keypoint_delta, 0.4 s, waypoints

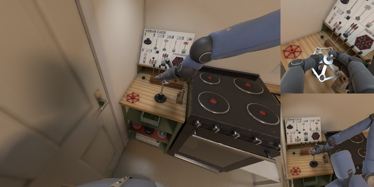R 157 430 585, -16 67 73, 89 -23 40, 19, tips 0 -22 176, 15 12 175, -15 27 179. Base. Camera 656, 0 71 70, 100 0 0

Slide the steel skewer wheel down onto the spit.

R499569501512496505487503493t500508497i500500500m500486496 B500500500
